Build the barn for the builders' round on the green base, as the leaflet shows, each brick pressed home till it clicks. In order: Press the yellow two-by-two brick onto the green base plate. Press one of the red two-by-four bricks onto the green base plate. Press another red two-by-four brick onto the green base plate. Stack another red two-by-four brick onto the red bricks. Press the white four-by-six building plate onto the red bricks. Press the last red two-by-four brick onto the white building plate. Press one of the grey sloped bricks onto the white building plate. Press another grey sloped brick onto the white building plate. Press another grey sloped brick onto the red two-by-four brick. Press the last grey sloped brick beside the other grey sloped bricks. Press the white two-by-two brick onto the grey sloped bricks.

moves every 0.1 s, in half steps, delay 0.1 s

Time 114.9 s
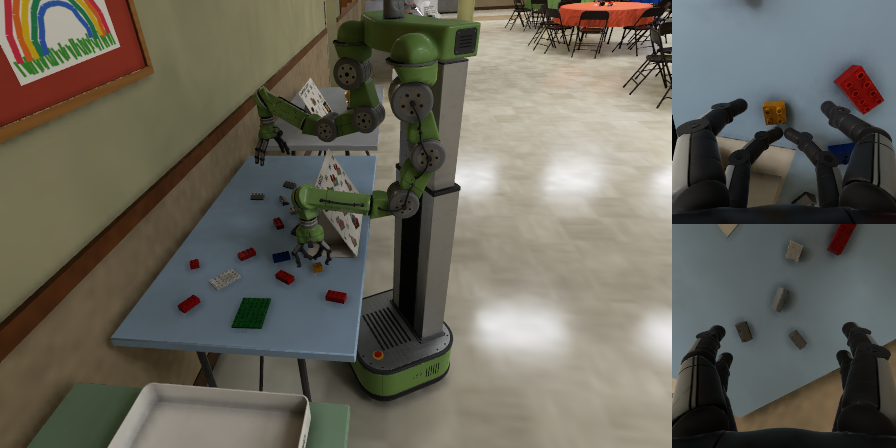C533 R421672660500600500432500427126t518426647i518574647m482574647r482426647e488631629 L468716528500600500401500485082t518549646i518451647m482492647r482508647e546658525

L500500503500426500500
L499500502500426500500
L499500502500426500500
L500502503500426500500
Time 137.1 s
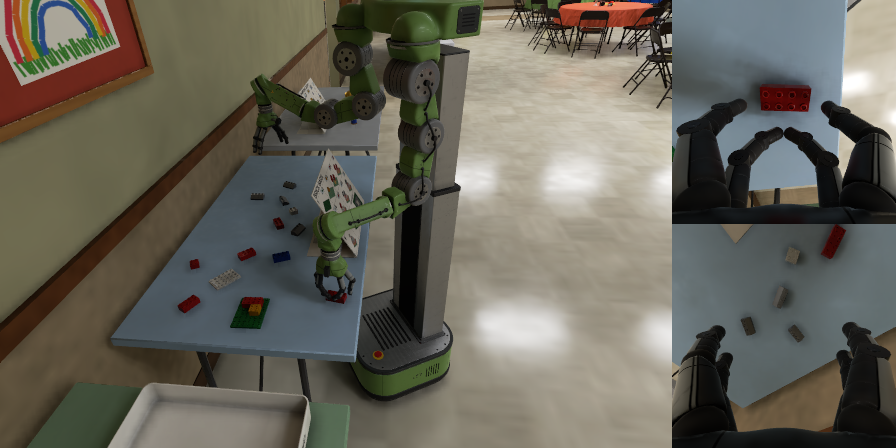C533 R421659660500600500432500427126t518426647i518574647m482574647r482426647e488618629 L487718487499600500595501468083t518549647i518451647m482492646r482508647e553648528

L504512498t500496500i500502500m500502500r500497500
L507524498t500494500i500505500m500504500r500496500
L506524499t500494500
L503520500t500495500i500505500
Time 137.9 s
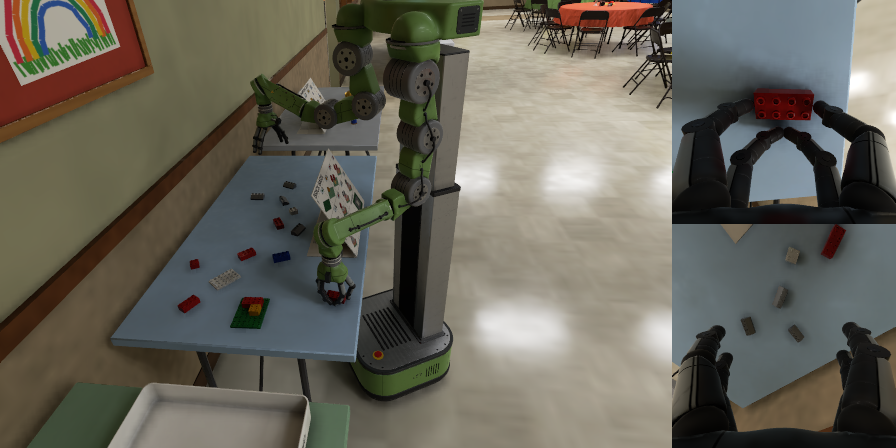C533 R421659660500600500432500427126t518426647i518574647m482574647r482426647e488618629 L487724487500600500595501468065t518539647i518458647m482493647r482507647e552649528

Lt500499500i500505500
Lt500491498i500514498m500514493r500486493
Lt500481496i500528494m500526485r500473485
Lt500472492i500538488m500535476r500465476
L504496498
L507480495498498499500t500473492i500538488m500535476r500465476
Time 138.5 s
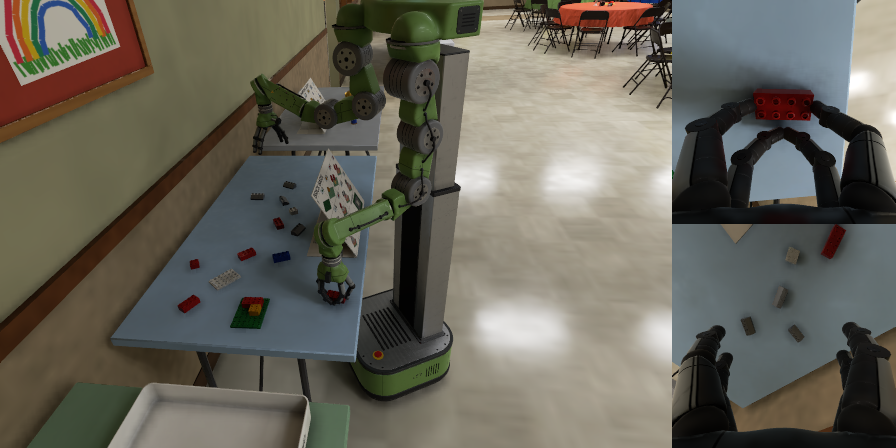C533 R421659660500600500432500427126t518426647i518574647m482574647r482426647e488618629 L487724487499600500595501468057t518535646i518462647m482495646r482505646e552649528

L511464486498494499500
L526462462500482500500
L544470438500472500500
L549478429500466500500
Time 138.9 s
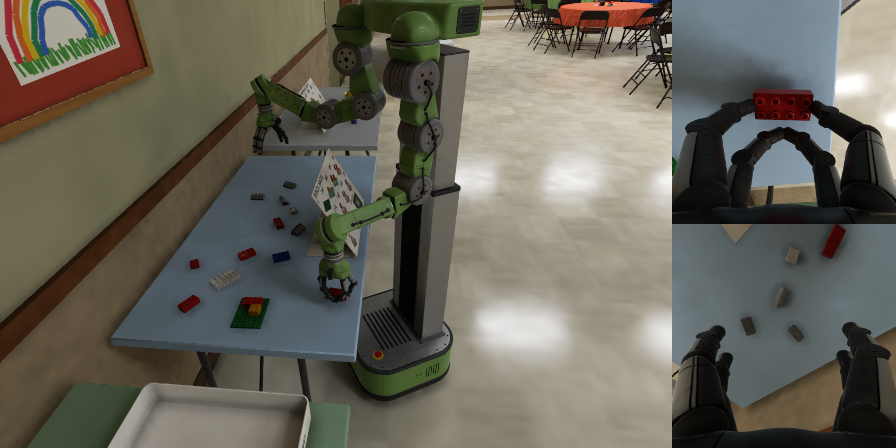C533 R421659660500600500432500427126t518426647i518574647m482574647r482426647e488618629 L490718483500600500597500474057t518535646i518462647m482495646r482505646e553648529

L548486431501466498500
L538484443500472497500
L527480460498482499500
L516486480498490499500
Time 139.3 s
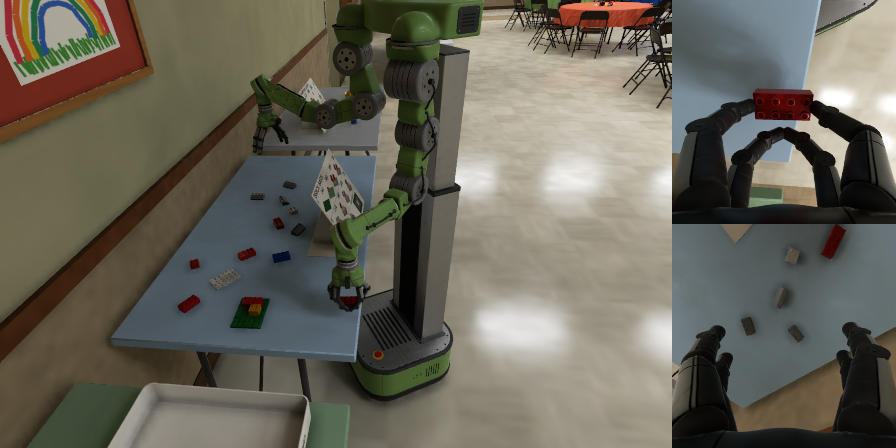C533 R421659659500600500432500427126t518426647i518574647m482574647r482426647e488618629 L500714469500600500600500498057t518535646i518462647m482495646r482505646e550648527

hold
L503498500
hold
B501500499
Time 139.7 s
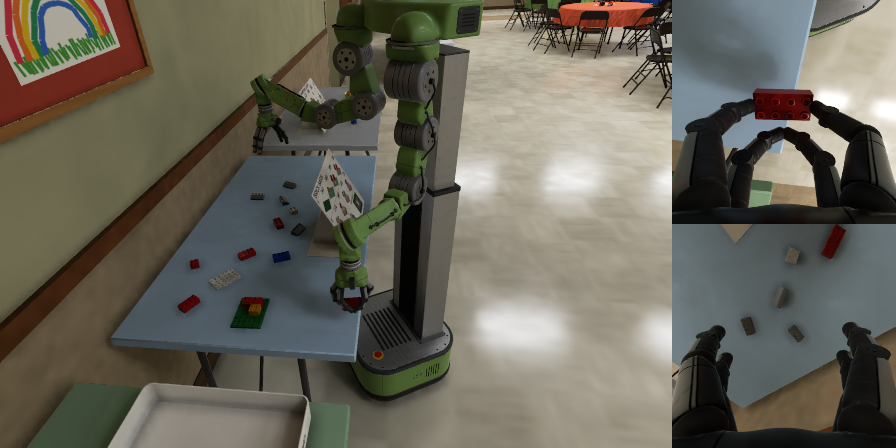C533 R421659660500600500432500427126t518426647i518574647m482574647r482426647e489618629 L502712466500600500600500502057t518535646i518462647m482495646r482505646e550648527

B505500492
B513500479
B522500464
B530500451
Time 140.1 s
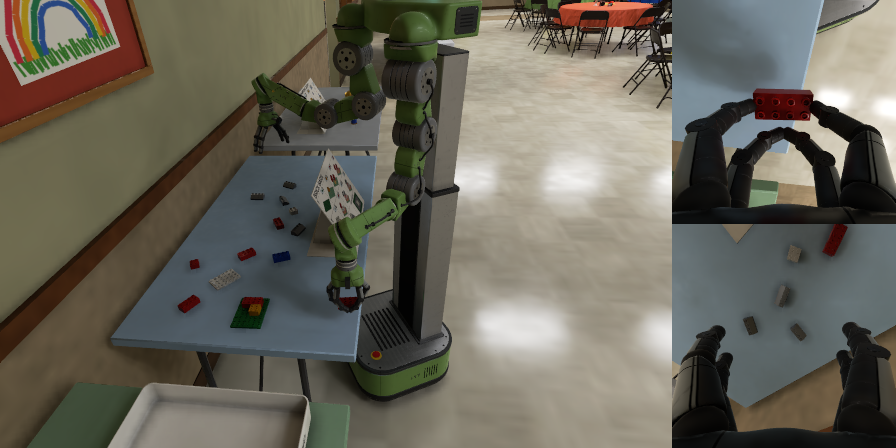C533 R422659662500600500429500429126t518426647i518574647m482574647r482426647e488618629 L497712467500600500600500499057t518535646i518462647m482495646r482505646e546648526

B536500441
B541499433
B543499430
B542499430
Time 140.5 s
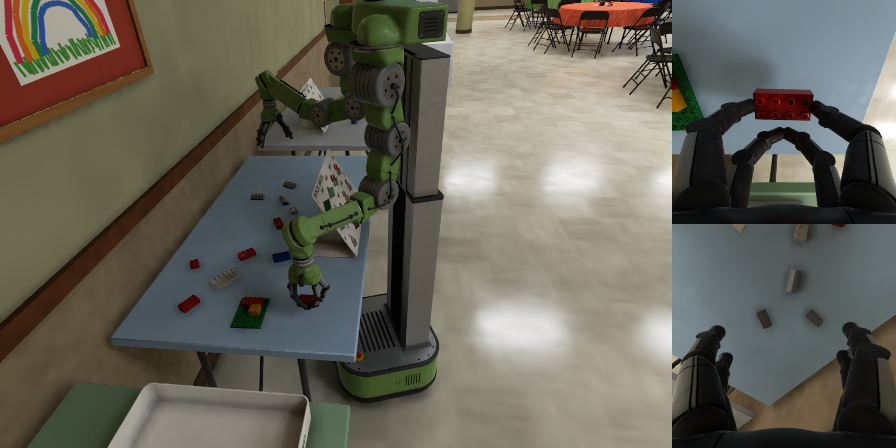C533 R424659678500600500418500443126t518426647i518574647m482574647r482426647e483618634 L463712472500600500598500482057t518535646i518462647m482495646r482505646e522648522

B540499433
B537499440
B531499450
B523500462
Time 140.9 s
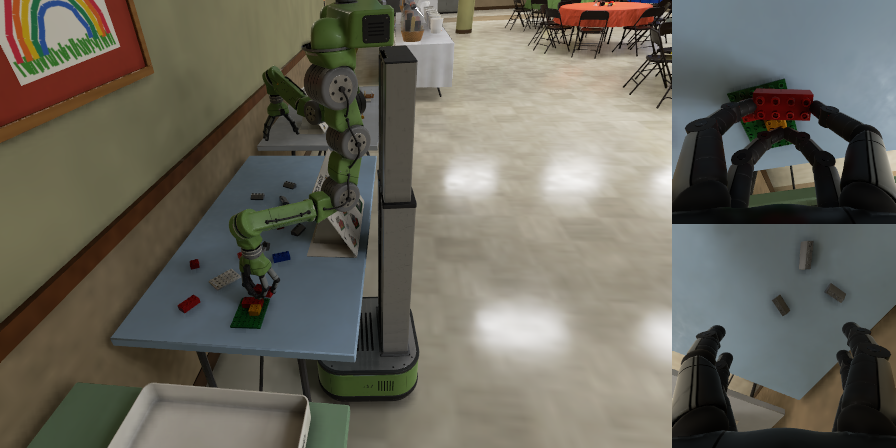C533 R429659696500600500408500460126t518426647i518574647m482574647r482426647e479618641 L426712487501600500593499462057t518535646i518462647m482495646r482505646e494648524

B514500476
hold
hold
hold
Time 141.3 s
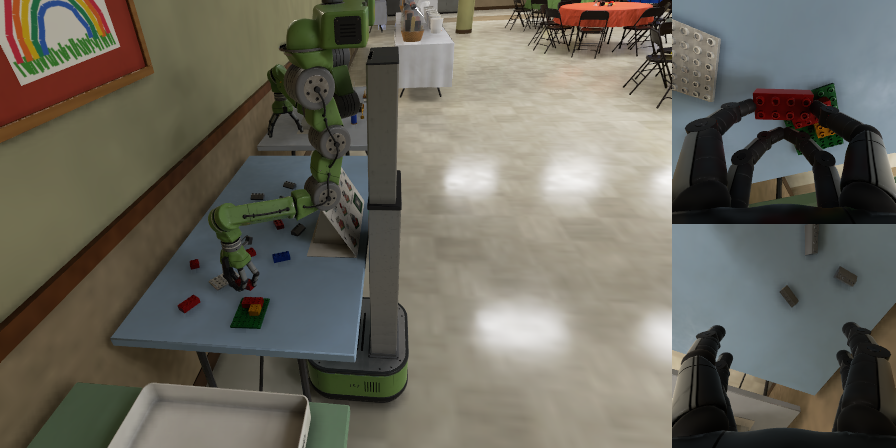C533 R432659704500600500405500468126t518426647i518574647m482574647r482426647e478618644 L412712495501600499589499455057t518535646i518462647m482495646r482505646e484648526

hold
hold
hold
hold
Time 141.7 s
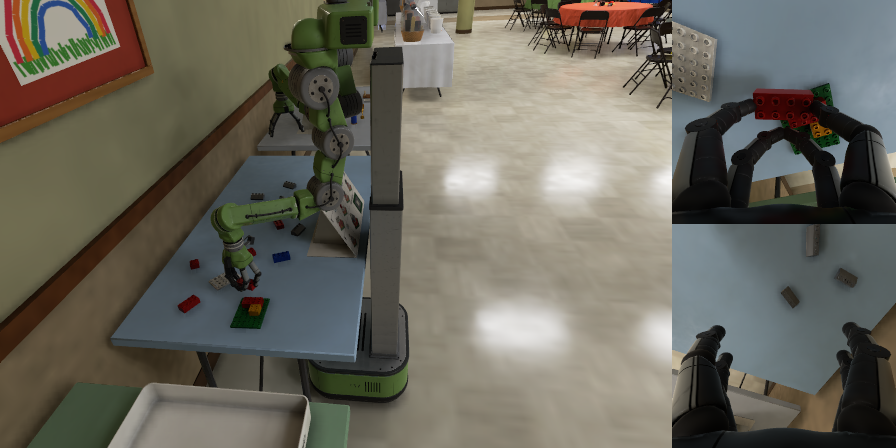C533 R433659703500600500405500468126t518426647i518574647m482574647r482426647e478618644 L414712494500600500589500455057t518535646i518462647m482495646r482505646e484648526

hold
hold
L504498495
L505500481500494500500
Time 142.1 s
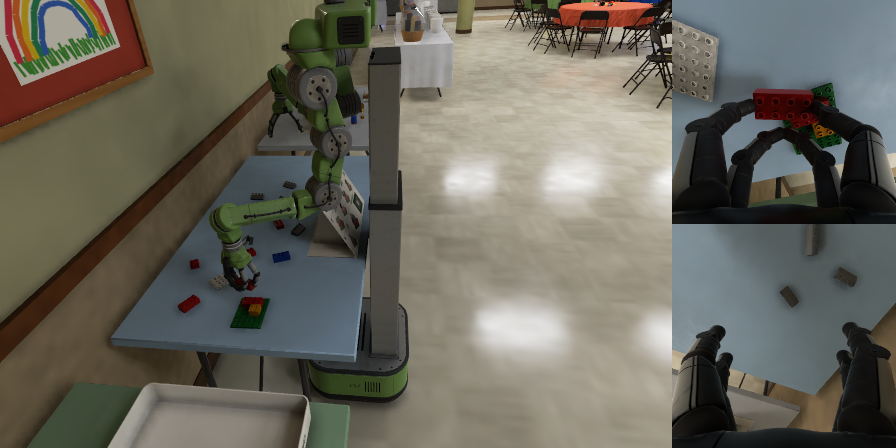C533 R433659703500600500405500468126t518426647i518574647m482574647r482426647e477618644 L413712495500600499589499455057t518535646i518462647m482495646r482505646e484648526

L507502462500488500500
L512502443500482500500
L515502433500474500500
L516504428500470500500
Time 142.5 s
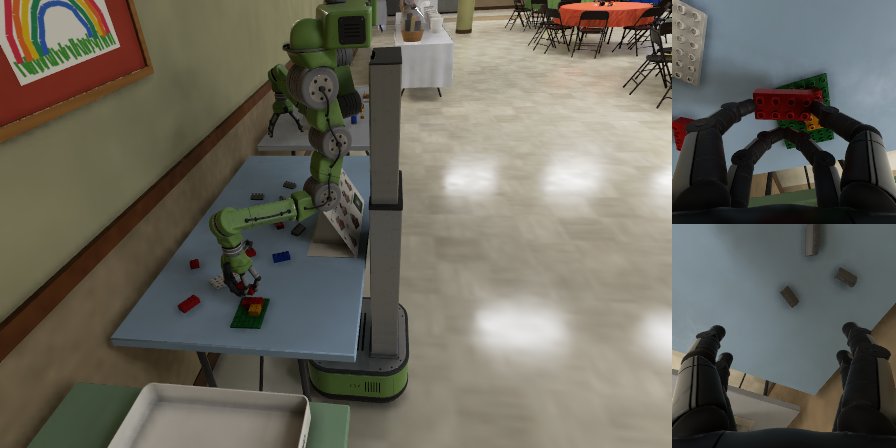C533 R433659703500600500405500468126t518426647i518574647m482574647r482426647e477618644 L415712487500600500593500463057t518535646i518462647m482495646r482505646e482648525

L516504428500472500500
L516504438500476500500
L513506449499482502500
L509508463497486500500
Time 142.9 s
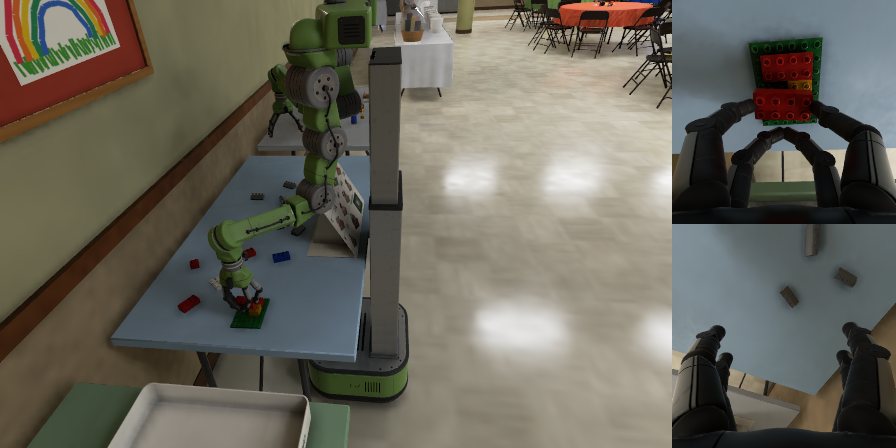C533 R433659703500600500405500468126t518426647i518574647m482574647r482426647e477618644 L418714472500600501599500483057t518535646i518462647m482495646r482505646e477648521

L506510477498490499500
L503508490
hold
hold
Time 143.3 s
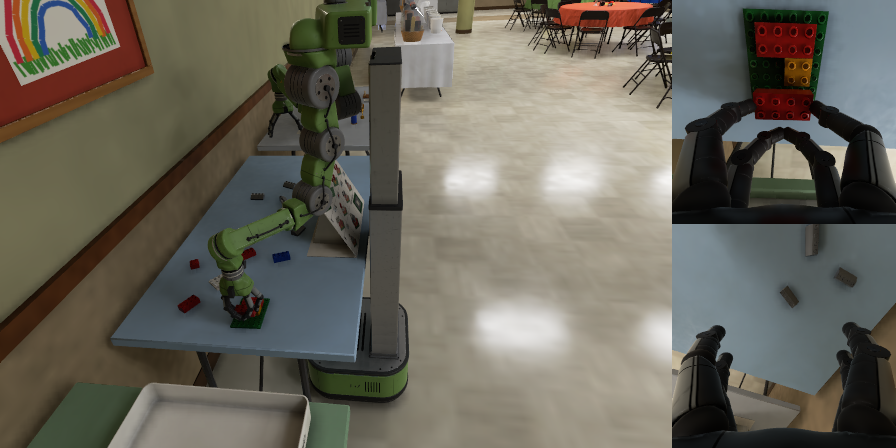C533 R433659703500600500405500468126t518426647i518574647m482574647r482426647e477618644 L419716466500600500600500491057t518535646i518462647m482495646r482505646e475648519

hold
hold
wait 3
L503504500
L503508500
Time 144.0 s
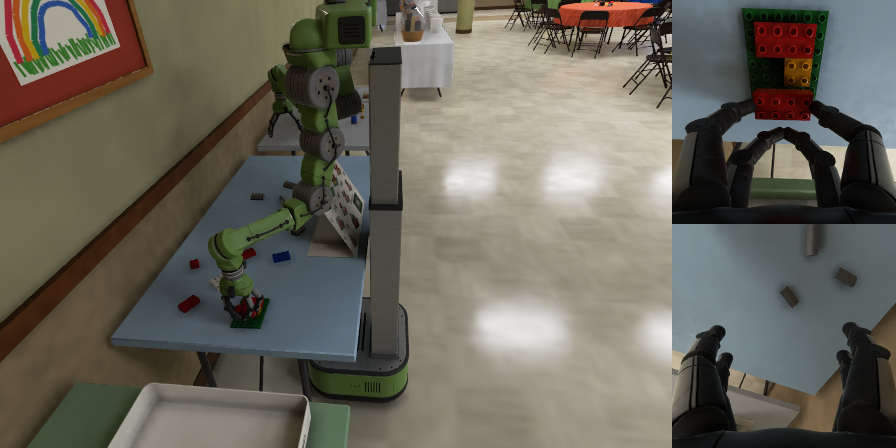C533 R433659703500600500405500468126t518426647i518574647m482574647r482426647e477618644 L419716466500600500600500490057t518535646i518462647m482495646r482505646e475648519

L503514500
L503518500
L502518501
L500514503
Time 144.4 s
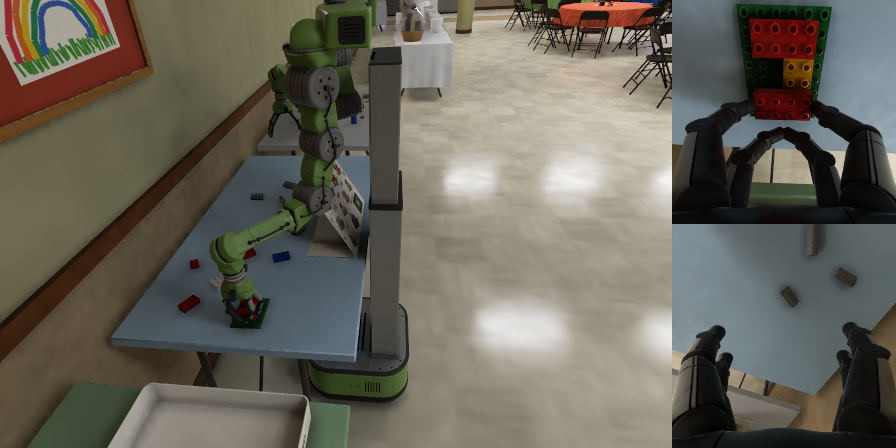C533 R433659703500600500405500468126t518426647i518574647m482574647r482426647e477618644 L419719466500600500600500490057t518535646i518462647m482495646r482505646e475648519

L502510501
L503508500
L503508500
L503510500
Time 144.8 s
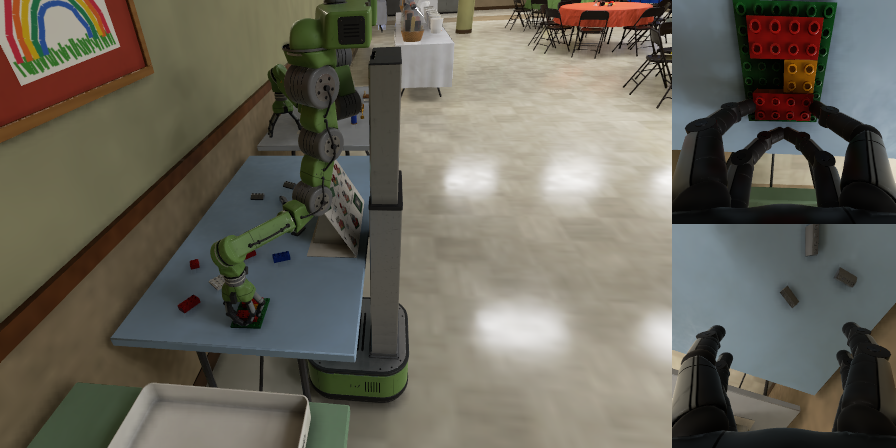C533 R433659703500600500405500468126t518426647i518574647m482574647r482426647e477618644 L419722467500600500600500490057t518535646i518462646m482495646r482505646e475648519

L503514502
L505520504
L506526505
L507532503
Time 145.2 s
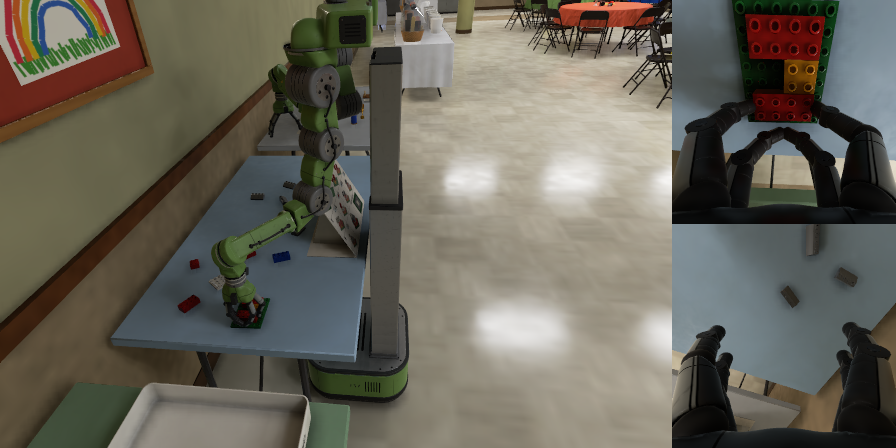C533 R433659703500600500405500468126t518426647i518574647m482574647r482426647e477618644 L419723467499600500600501490057t518535646i518462646m482495646r482505646e475648518

R498498496 L507530503
L506524505
L505512504
L502502501
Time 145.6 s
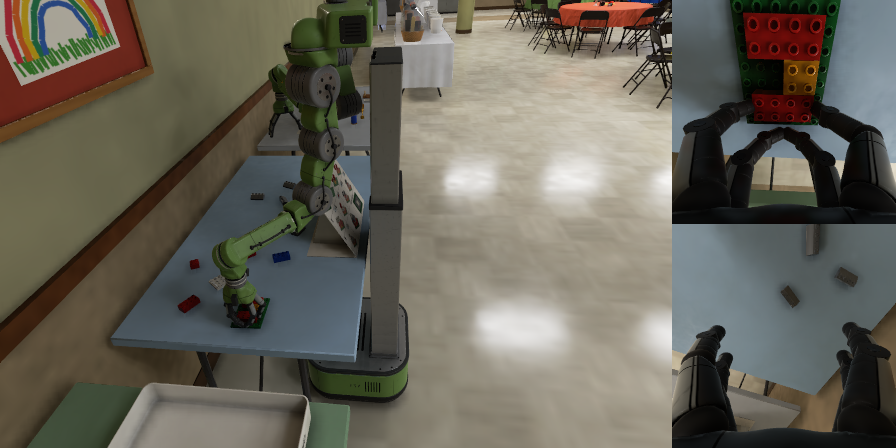C533 R433659704500600500405500468126t518426647i518574647m482574647r482426647e477618644 L419723467499600500600501491057t518535646i518462645m482495646r482505646e475648518

L502500501
hold
hold
hold
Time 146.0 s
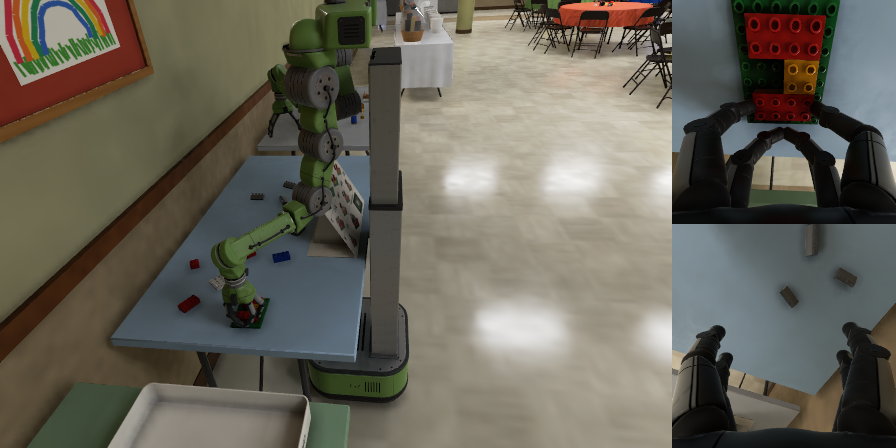C533 R433659703500600500405500468126t518426647i518574647m482574647r482426647e477618644 L419723467500600500600500490057t518535646i518462646m482495646r482505646e475648519

Lt500519499i500486500m500497500r500503500
L503502500t500524499
Lt500524499
Lt500510499i500490499m500499500
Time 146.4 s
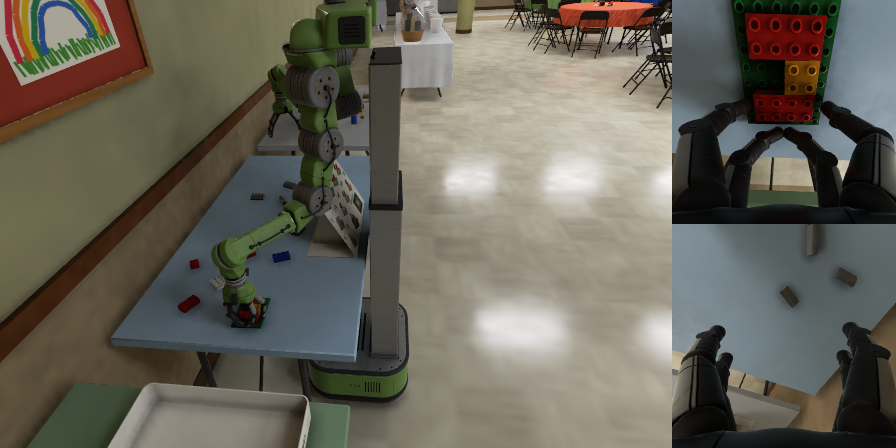C533 R433659703500600500405500468126t518426647i518574647m482574647r482426647e477618644 L419723467500600500600500490085t518553646i518452646m482493646r482507647e475648519

Lt500496501i500498500
Lt500491501i500502501
Lt500492501
hold
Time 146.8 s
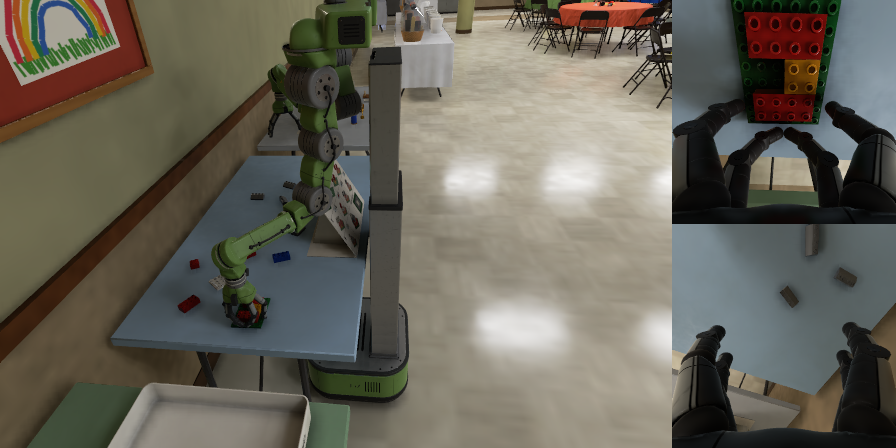C533 R433659703500600500405500468126t518426647i518574647m482574647r482426647e477618644 L419723467500600500600500490087t518552646i518449646m482492646r482508647e475648519

hold
L499476502t500485500i500515500m500473500r500527500
L491454505500502500500
L465448515500510500500t500489500
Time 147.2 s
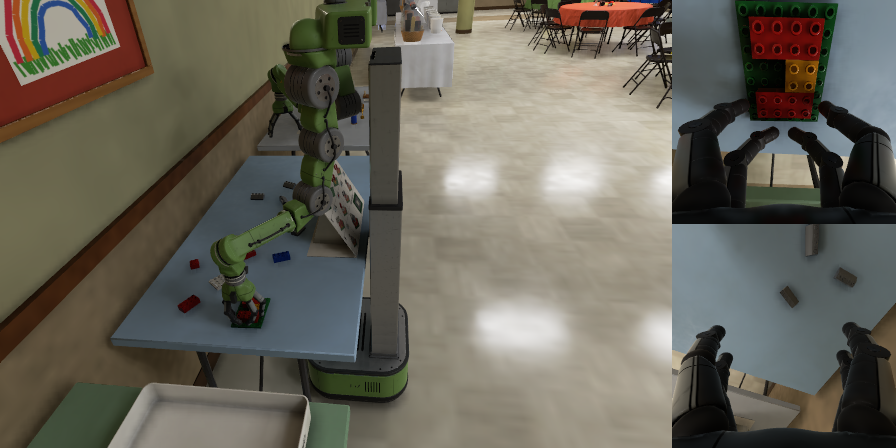C533 R433659703500600500405500468126t518426647i518574647m482574647r482426647e477618644 L419720467500600500600500490068t518541646i518457647m482480647r482520647e475648519

L436456528500520500500
L413474538500528500500
L400494545502532501500
L393504548502536501500
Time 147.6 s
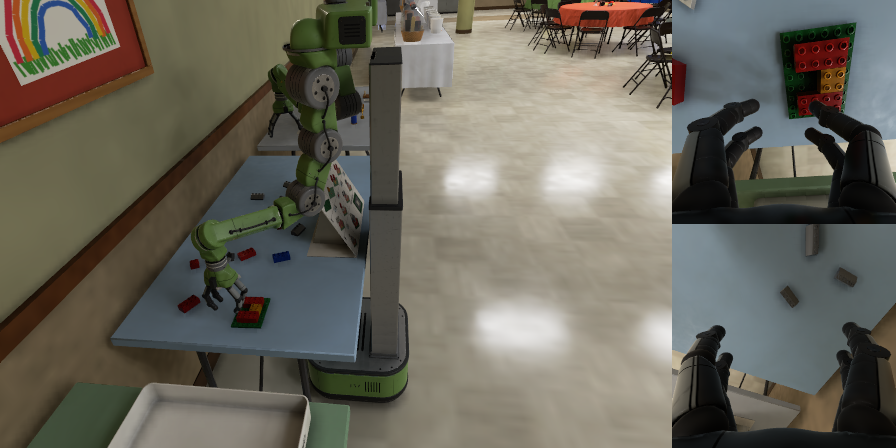C533 R433659703500600500405500468126t518426647i518574647m482574647r482426647e477618644 L403712474500600499596500474054t518535646i518465647m482466647r482535647e470647517

L394508549502538501500
L403510545502534501500
L412510540502530501500
L424510534500524503500
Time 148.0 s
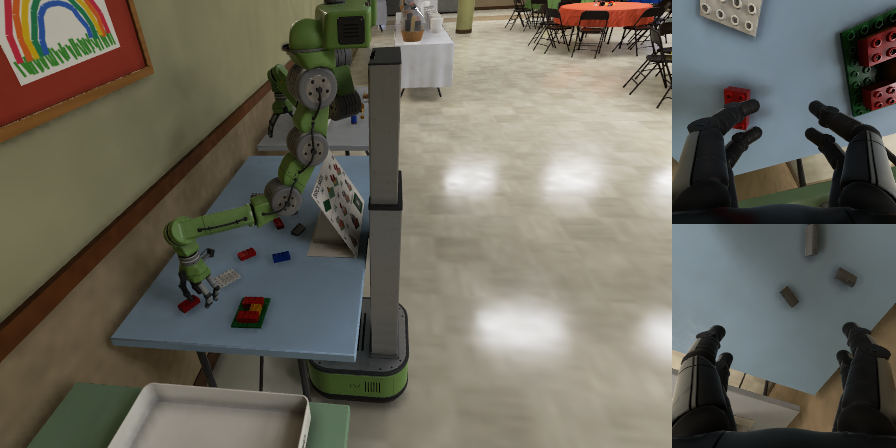C533 R432659703500600500405500468126t518426647i518574647m482574647r482426647e477618644 L381715484501600500586499449054t518535646i518465647m482465647r482535647e454643513

L439510528500516503500
L458512520500512503500
L473514512500508503500
L488510506
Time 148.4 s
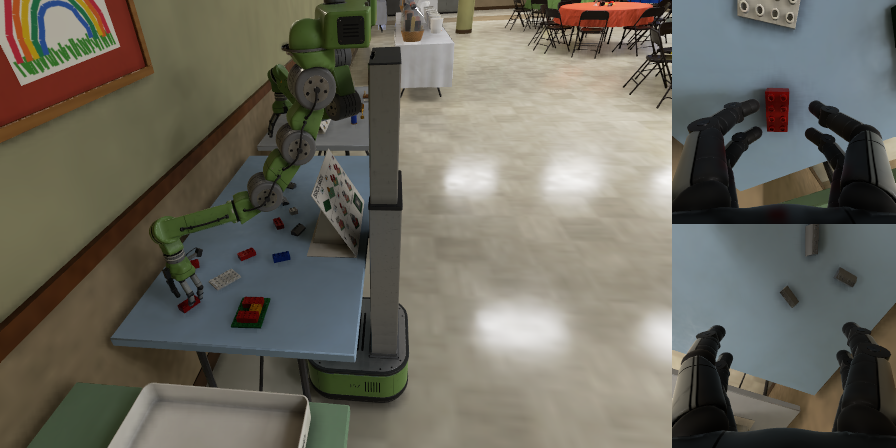C533 R433659703500600500405500468126t518426647i518574647m482574647r482426647e478618644 L368717490501600500579499439054t518535646i518465647m482465647r482535647e441638512

L499502502
hold
hold
L500510497t500497500i500503500m500503500r500497500
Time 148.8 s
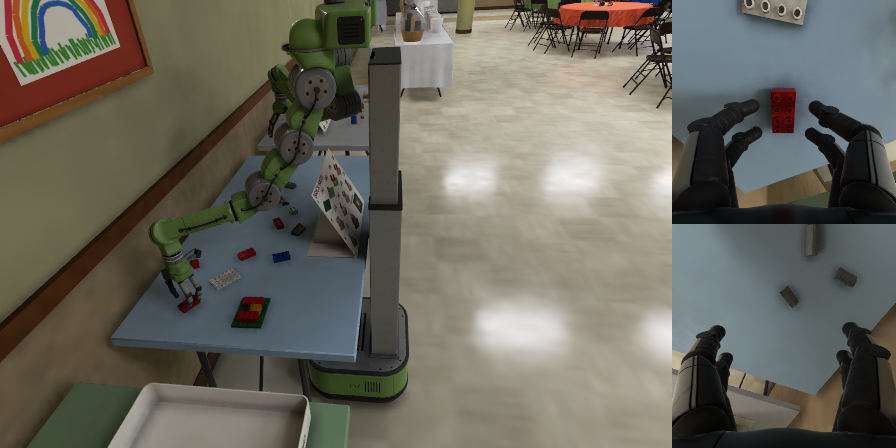C533 R433659703500600500405500468126t518426647i518574647m482574647r482426647e478618644 L367718491500600500579500439054t518535646i518465647m482465647r482535647e439637512

L498522496500498500500t500495500i500505500m500505500r500495500
L498526499i500505500m500505500r500495500
L500522500t500495500i500505500m500505500r500495500
L503510500t500495500i500505500m500505500r500495500
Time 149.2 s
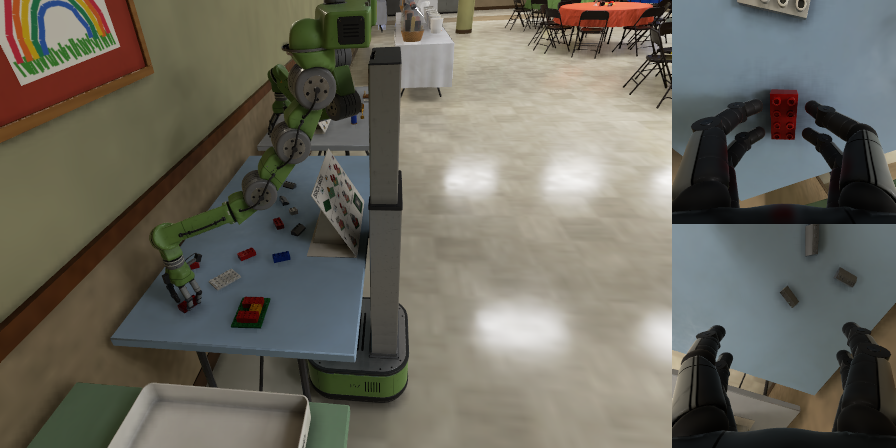C533 R433659703500600500405500468126t518426647i518574647m482574647r482426647e478618644 L367723490500600500579500439045t518530646i518469647m482470647r482530647e437636512

Lt500495500i500505500m500505500r500495500
Lt500495500i500505500m500505500r500495500
Lt500495500i500505500m500505500r500495500
Lt500495500i500505500m500505500r500495500
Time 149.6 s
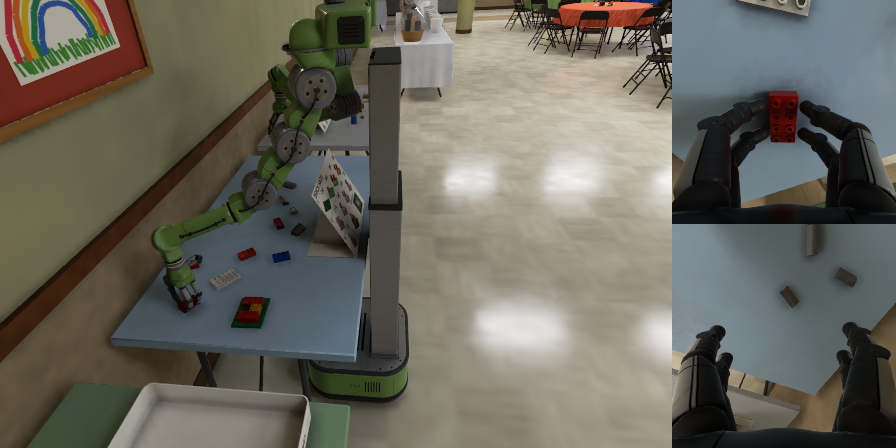C533 R433659703500600500405500468126t518426647i518574647m482574647r482426647e478618644 L367724490500600500579500439033t518524646i518475647m482476647r482525647e437636511

L500500500t500495500i500505500m500505500r500495500
Lt500496499i500506498m500506498r500494498
Lt500487495i500519493m500519493r500480493
Lt500478490i500531485m500531485r500469485
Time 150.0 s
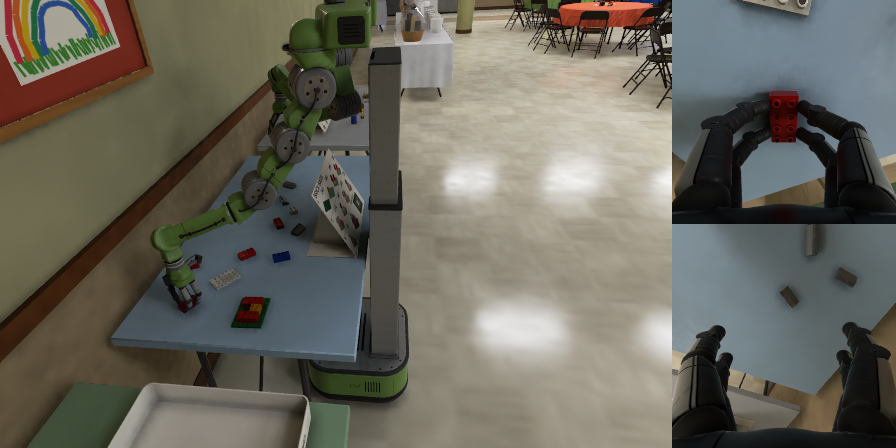C533 R433659703500600500405500468126t518426647i518574647m482574647r482426647e478618644 L367724490500600500579500439028t518521647i518477647m482478647r482522647e437636511

Lt500476489i500535483m500535483r500465483
L503496500m500534483r500466483
L510480497502502501500
L519466492502506501500
L544466484500518500500
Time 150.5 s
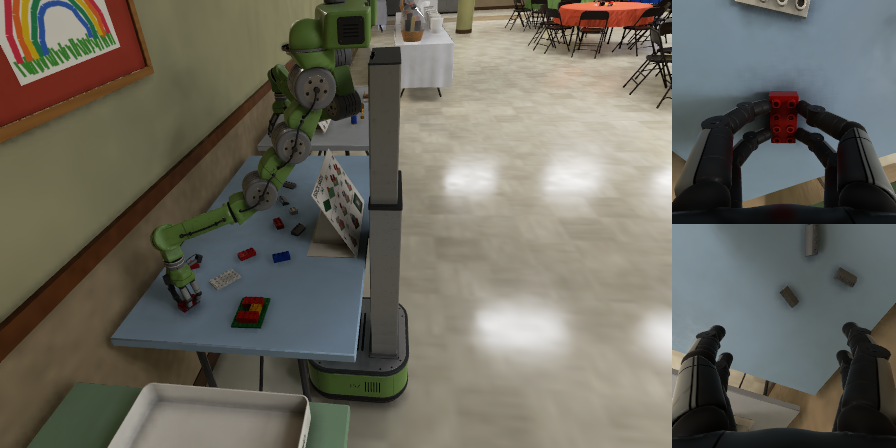C533 R433659703500600500405500468126t518426647i518574647m482574647r482426647e478618644 L367722490500600500579500439025t518520646i518479646m482479646r482520646e438637512

L570470477500532500500
L592478468500546500500
L604484463498560499500
L608488461500566497500
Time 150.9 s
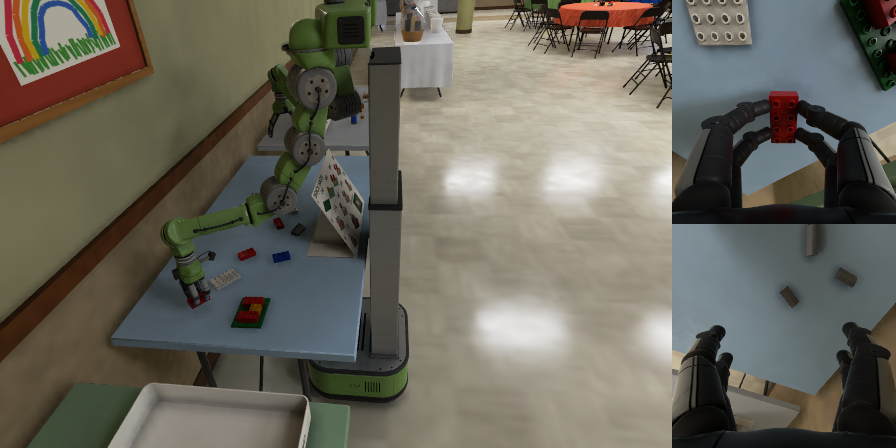C533 R433659703500600500405500468126t518426647i518574647m482574647r482426647e478618644 L381716485499600500563501422025t518520646i518479646m482479646r482520646e453643513

L608490461500568497500
L603492464498564499500
L593494467498554499500
L579498471500544497500
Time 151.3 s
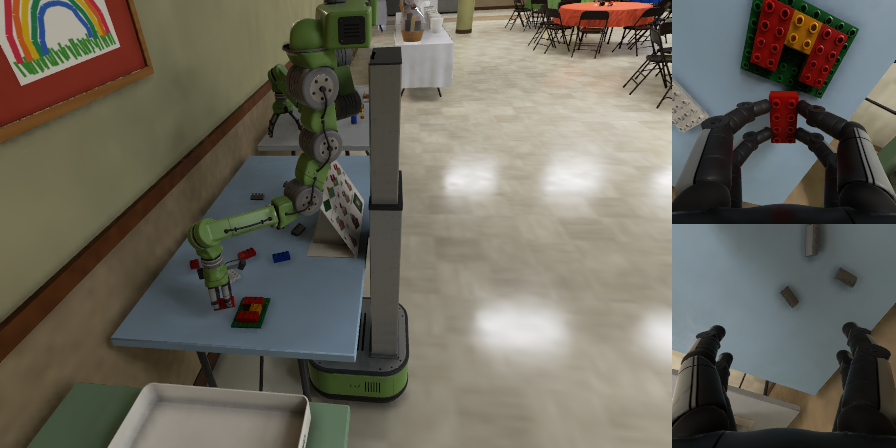C533 R433659703500600500405500468126t518426647i518574647m482574647r482426647e477618644 L404713477499600500518500402025t518520646i518479646m482479646r482520646e470646518

L567500477500534497500
L548506485500522500500
L532510489500514500500
L518508494
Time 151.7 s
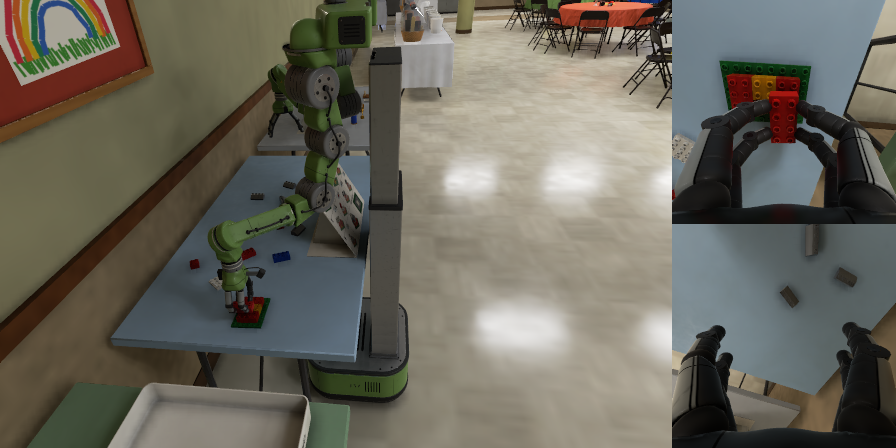C533 R433659703500600500405500468126t518426647i518574647m482574647r482426647e477618644 L418714472499600501492500400025t518520646i518479646m482479646r482520646e478647521

hold
L501500498498500499500
hold
hold
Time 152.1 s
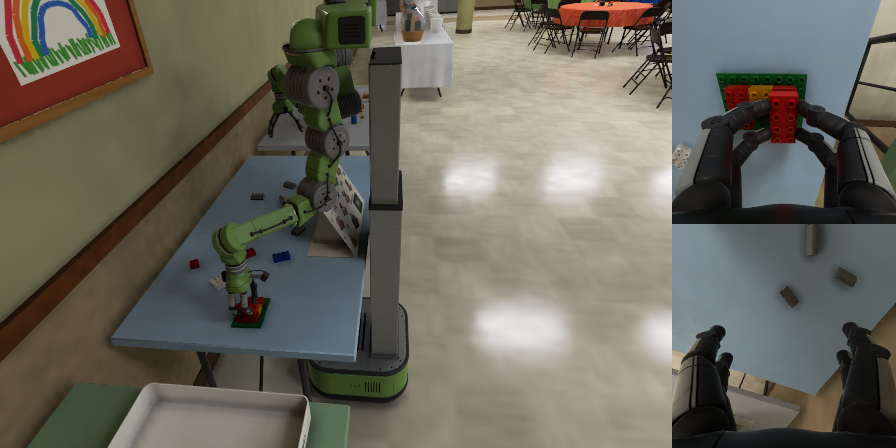C533 R433659703500600500405500468126t518426647i518574647m482574647r482426647e477618644 L420715471499600500489500401025t518520646i518479646m482479646r482520646e478647522

L501500498
L501504498
L501506498
L501506498
